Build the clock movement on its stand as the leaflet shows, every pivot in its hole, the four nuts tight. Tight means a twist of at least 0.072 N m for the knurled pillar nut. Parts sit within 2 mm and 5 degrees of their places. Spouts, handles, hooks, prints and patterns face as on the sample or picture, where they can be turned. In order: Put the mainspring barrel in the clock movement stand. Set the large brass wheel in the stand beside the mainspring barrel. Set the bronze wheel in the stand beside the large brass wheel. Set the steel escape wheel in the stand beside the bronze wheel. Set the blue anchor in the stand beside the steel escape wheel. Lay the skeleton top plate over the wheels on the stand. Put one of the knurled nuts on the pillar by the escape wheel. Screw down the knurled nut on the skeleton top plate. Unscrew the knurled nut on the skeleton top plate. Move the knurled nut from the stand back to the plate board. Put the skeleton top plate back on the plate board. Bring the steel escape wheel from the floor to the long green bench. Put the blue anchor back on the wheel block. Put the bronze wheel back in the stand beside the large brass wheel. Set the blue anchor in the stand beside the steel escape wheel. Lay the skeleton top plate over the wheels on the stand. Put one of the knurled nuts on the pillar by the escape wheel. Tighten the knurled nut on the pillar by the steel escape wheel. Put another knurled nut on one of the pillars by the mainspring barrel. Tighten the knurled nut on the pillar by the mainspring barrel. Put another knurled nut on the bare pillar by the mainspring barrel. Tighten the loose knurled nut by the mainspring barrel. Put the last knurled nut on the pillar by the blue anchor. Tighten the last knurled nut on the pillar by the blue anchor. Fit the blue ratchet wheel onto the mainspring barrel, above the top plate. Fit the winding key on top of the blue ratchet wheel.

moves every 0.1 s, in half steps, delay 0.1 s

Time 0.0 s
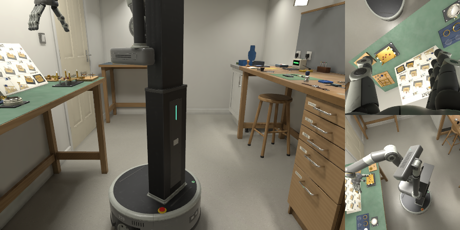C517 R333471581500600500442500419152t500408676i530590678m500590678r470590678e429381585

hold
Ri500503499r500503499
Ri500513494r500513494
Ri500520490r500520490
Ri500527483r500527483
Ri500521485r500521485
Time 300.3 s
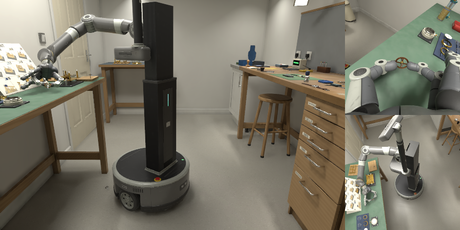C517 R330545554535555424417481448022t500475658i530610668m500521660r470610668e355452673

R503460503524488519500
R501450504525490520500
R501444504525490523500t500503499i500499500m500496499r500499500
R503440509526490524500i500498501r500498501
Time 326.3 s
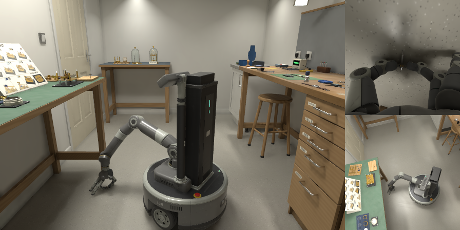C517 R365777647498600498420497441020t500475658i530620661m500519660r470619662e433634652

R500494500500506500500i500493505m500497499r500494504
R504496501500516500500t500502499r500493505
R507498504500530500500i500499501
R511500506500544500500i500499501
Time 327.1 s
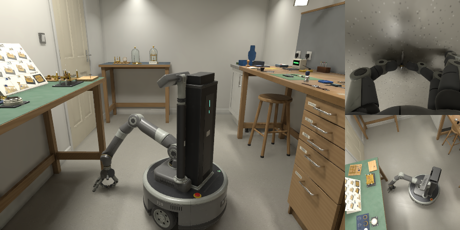C517 R369776648497600500400497491019t500476658i530612667m500519660r470611667e433629646

R518500499500568500500i500499501
R517500497500562500500
R514500495500548500500
R510502496500534500500i500501499m500496498
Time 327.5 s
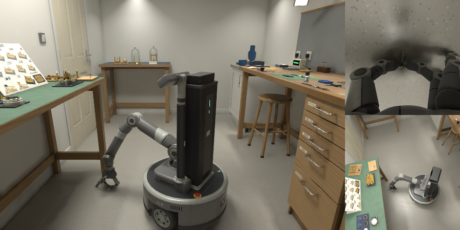C517 R373776648497600501409497540019t500476658i530612667m500519660r470611668e432626640

R506504497500520500500
R501504499500508500500
Ri500499500
hold
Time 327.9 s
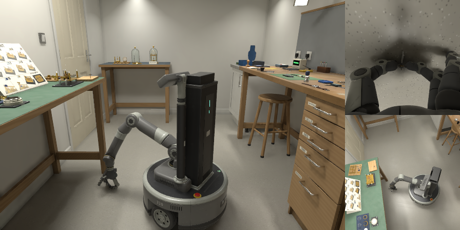C517 R374777648497600502415497552019t500476658i530613666m500519660r470611668e431626638

Ri500498501
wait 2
Rt500501500m500498499
Rt500501500m500499500
Rt500498500m500502500
Rt500497500m500503500
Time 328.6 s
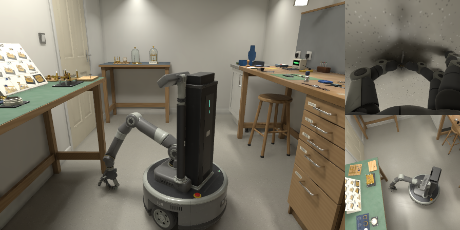C517 R374777648497600502415497552020t500476658i530611667m500519661r470611668e431626638

Rt500495500m500504500
hold
Rt500499500
hold
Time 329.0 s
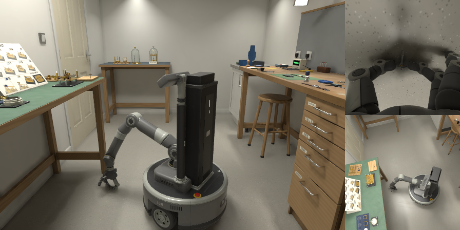C517 R374777648497600502415497552028t500472658i530611667m500523661r470611668e431626638

hold
hold
R500498500
R500494500
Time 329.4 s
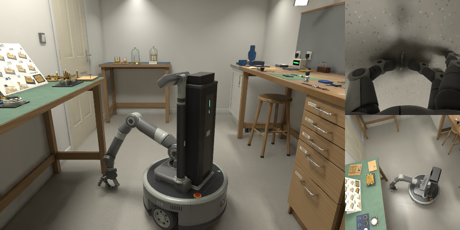C517 R374777648497600502415497552028t500472658i530611667m500523661r470611668e431625638

R500492500497500503500i500503498m500502500r500502498
R501490501491500508500i500508494r500508494
R503490503486498511500i500510492r500511492
R503490503483498514500i500509493r500510492
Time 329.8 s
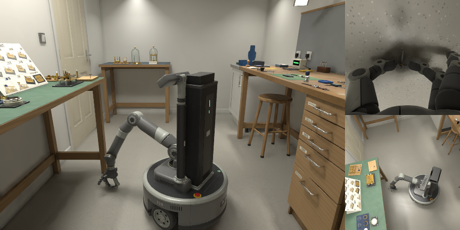C517 R375775648492600496415495552029t500472658i530617663m500525661r470618663e435624644

R503492503481498515500i500506495r500506495
R501492504477496517500i500504497
R503492506476496518500r500505496
R504490507474498519500i500502499
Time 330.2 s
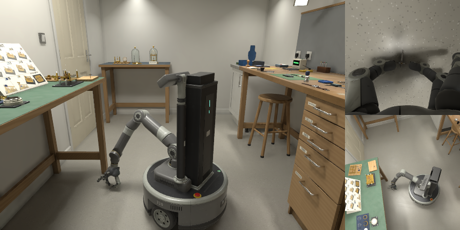C517 R375773648480596481414493551030t500472658i530624657m500525661r470622659e446626663

R504492504473498521500r500502498
R506494506473496521500
R507494507474496522500
R506494509474498522500
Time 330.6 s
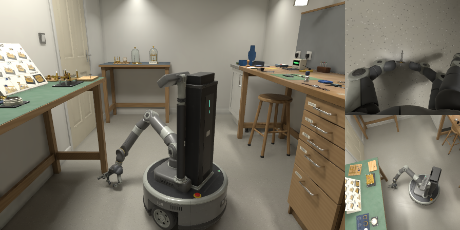C517 R375771649467587463414489550030t500472658i530625657m500525661r470624657e463636683

R506496509473498521500
R508498509474496519500
R508500509474496519500
R508502509476498518500
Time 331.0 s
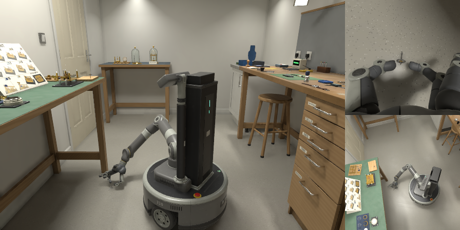C517 R377770650456572446415485550030t500472658i530625657m500525661r470624657e481655697

R507506510478498518500
R506508509480498517500
R506510506484500512500
R503510503489500508500
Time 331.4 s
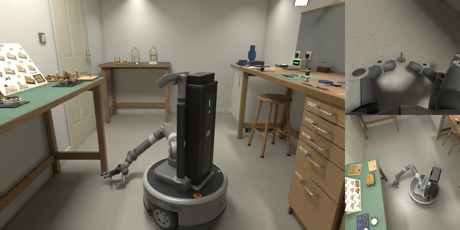C517 R378771652449558436416483551030t500472658i530625657m500525661r470624657e492672702

R501508501
hold
R499500499499500501500
hold
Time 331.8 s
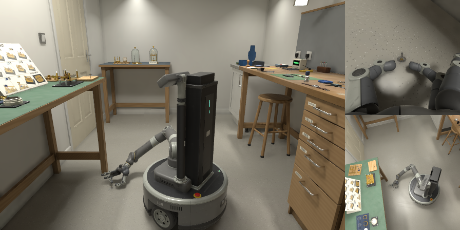C517 R378771652448555435416482552030t500472658i530625657m500525661r470624657e494676702

R500502500
hold
hold
R497502494501502499500
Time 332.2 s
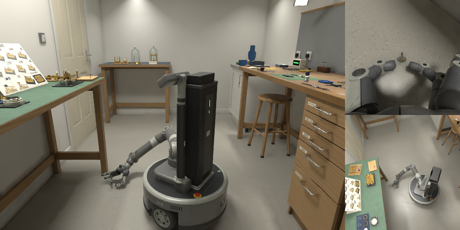C517 R378772652448555435416482552030t500472658i530625657m500525661r470624657e494676702

R492506489501504499500
R490508487500504500500
R492510489
R493510490
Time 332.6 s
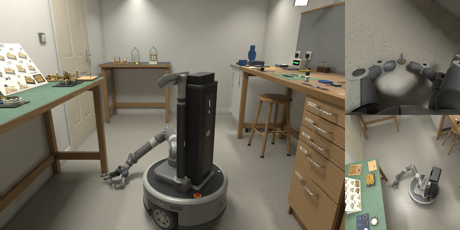C517 R376774649447555436418483554030t500472658i530625657m500525661r470624657e492677702

R494508491
R496506496
R497504497
R497502497t500501500
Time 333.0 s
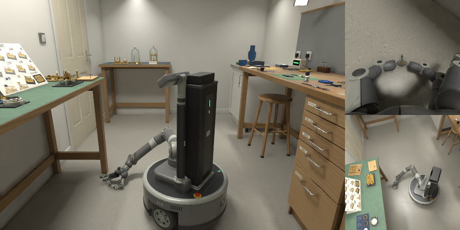C517 R375775648447555436418483554030t500472658i530625657m500525661r470624657e491678701

Rm500500499
hold
hold
R499500499500502500500t500505500m500495500
R499500499499502499500
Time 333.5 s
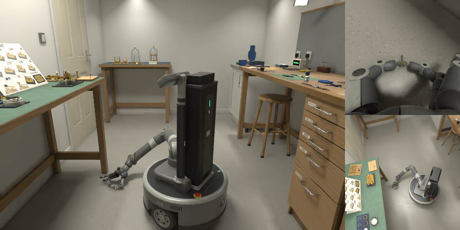C517 R375775648447555436418483554027t500473658i530625657m500524660r470624657e491678701

Rm500495500
Rt500503500m500495500
Rt500503500m500495500
Rt500503499m500495500
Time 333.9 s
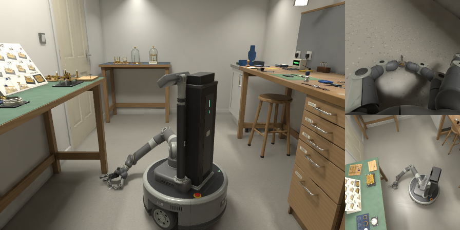C517 R375775648447555436418484555016t500478658i530625657m500518660r470624657e491678701

Rt500504499m500495500
Rt500500499i500499501m500498499r500499501
Rt500501498i500496504m500496497r500494505
Ri500493506r500493506
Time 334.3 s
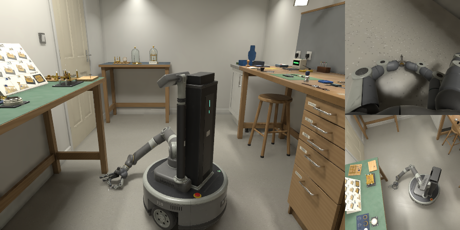C517 R375775648447555436418484555015t500478658i530624658m500517660r470623659e491678701

Rt500504499i500493506m500495498r500492506
Rt500504499i500494505r500492506
Ri500495504r500492505
Rr500492505
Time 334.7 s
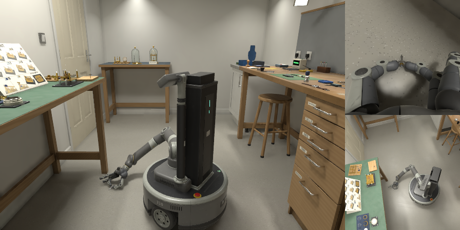C517 R375775648447555436418484555015t500478658i530616665m500517661r470614666e491678701

R500498500
R501494499r500493504
R500488497
R499484499
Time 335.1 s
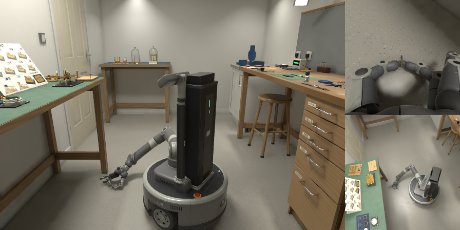C517 R375773647446555436418483555014t500479658i530614666m500516660r470607670e491677701

R500482500
R500480500
R500482500
R499486501
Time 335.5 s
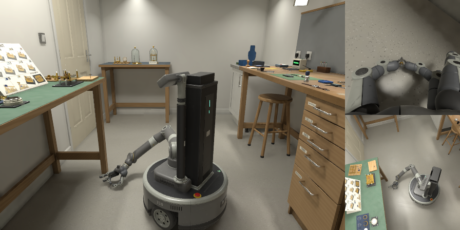C517 R375770647447555436418484555012t500479658i530614666m500515660r470606670e491674702

R499492501
hold
hold
R504484499501500499500
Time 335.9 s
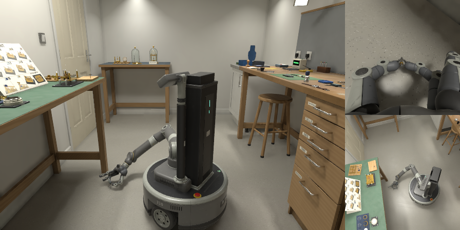C517 R374769648447555436418484555012t500479658i530614666m500515660r470606670e491673702

R509466497504498496500
R514448495513496493500
R519438490521494488500
R521438488524492485500e471368470
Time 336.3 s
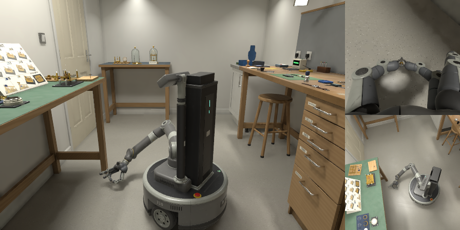C517 R378758646451564441416483551012t500479658i530614666m500515660r470605670e489655700

R526444486524490485500
R529450486524490485500
R527454485526492483500
R529458483526492483500
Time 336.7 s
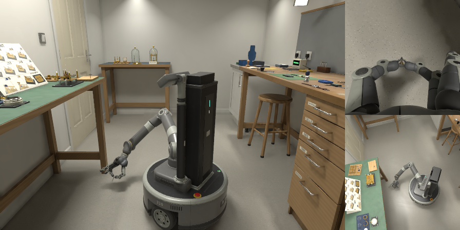C517 R384747644463579452411484543012t500479658i530614666m500515660r470605670e483627689

R530460482526490483500
R531464481524490482500
R533466479524490482500
R534466481524492485500
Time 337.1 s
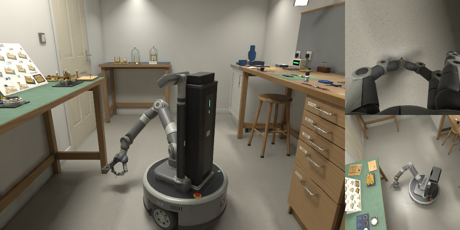C517 R391740640477591466407489534012t500479658i530614666m500515660r470605670e477606671

R536466479524492485500
R536466479526490483500
R537464478526490483500
R541462477526492483500
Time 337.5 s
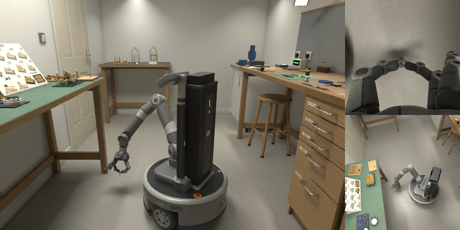C517 R400732636489598483404493526012t500479658i530614666m500515660r470605670e475592651

R546460475526492483500
R550458474521492485500
R551458473514494489500
R541466479509496494500
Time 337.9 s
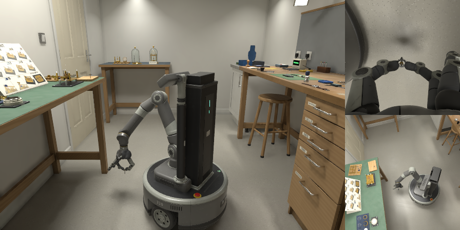C517 R411723631499600499402499521012t500479658i530614666m500515660r470605670e481582633

R529478486503498497500
R514490492
hold
R500500500
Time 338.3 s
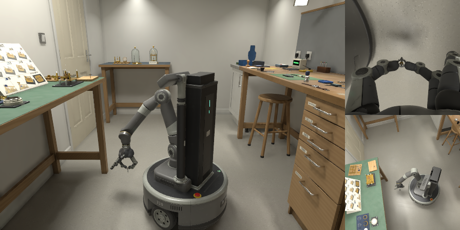C517 R415720629500600500402500520012t500479658i530614666m500515660r470605670e485580629

hold
hold
R500496500
R500490500e501492504
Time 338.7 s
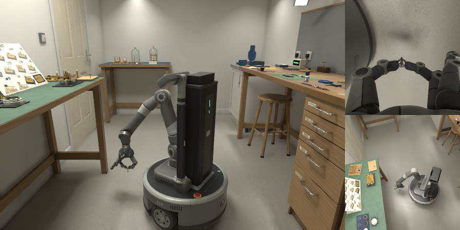C517 R415719629500600500402500520012t500479658i530614666m500515660r470605670e485580629

R500484500e500484506
R500478500e497478503
R500472500e499472501
R500466500e499466501
